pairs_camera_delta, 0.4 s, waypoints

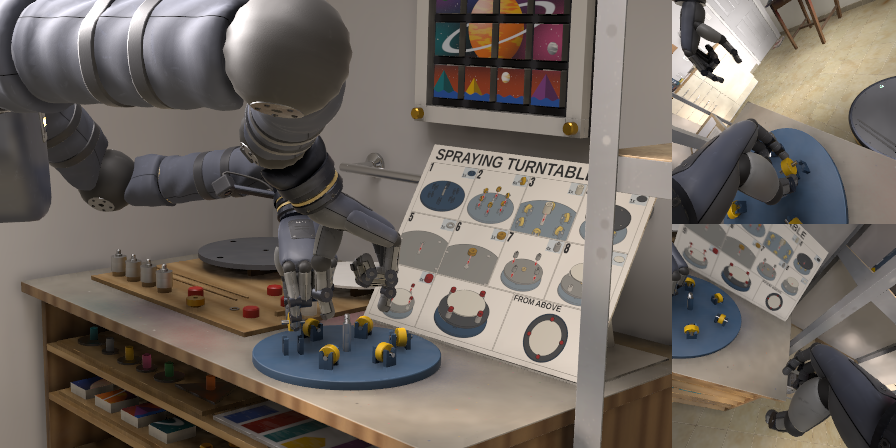R 23 88 1209, -1 98 19, 90 -7 43, 36, tips 15 12 124, 15 81 125, 6 44 74, -10 40 66, -21 39 60. L -57 127 1479, -1 98 19, -19 -19 97, 12, tips 15 -27 124, 15 -63 125, 7 -45 63, -10 -42 56, -22 -42 51. Base. Camera 461, 1 -98 -18

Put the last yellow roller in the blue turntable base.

R: position x=+0 y=+0 z=+0 grip=+1 thumb thumb_x=+0 thumb_y=+0 thumb_z=+0 index index_x=+0 index_y=+0 index_z=+0 middle middle_x=+0 middle_y=+0 middle_z=-1 ring ring_x=+0 ring_y=+0 ring_z=+0 little little_x=+0 little_y=+0 little_z=+0 | L: position x=+0 y=+20 z=+3 rotation rx=+0.0 ry=-0.1 rz=+0.0 grip=-12 thumb thumb_x=+1 thumb_y=-12 thumb_z=-3 index index_x=+1 index_y=+10 index_z=-3 middle middle_x=+0 middle_y=+0 middle_z=+0 ring ring_x=+0 ring_y=+0 ring_z=+0 little little_x=+1 little_y=+1 little_z=+0 | base forward=+0 left=+0 turn_left=+0.0
